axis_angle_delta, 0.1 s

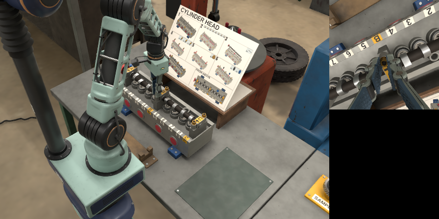R 386 179 214, 0 0 -100, 18 98 0, 13. Base. Camera -250 -600 1120, 46 53 -71, 75 -66 0

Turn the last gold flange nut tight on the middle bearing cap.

position: 0.0 0.0 0.0; rotation: -0.01 -0.01 -1.00 27.5; gripper: 0.0
base: 0.0 0.0 0.0
